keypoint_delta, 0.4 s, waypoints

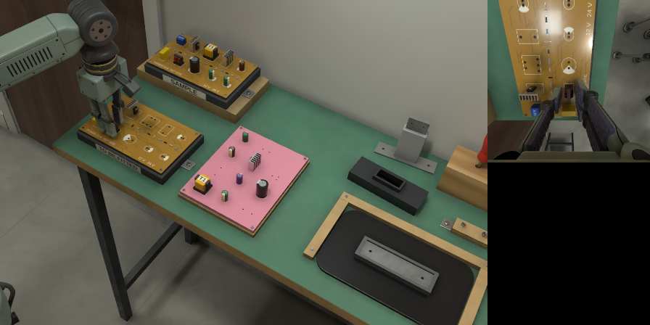R -242 810 822, 0 100 1, -54 0 -84, 24. Camera 1728, 3 75 66, 100 -4 0

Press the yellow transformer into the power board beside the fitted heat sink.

R503481498497500496502500504
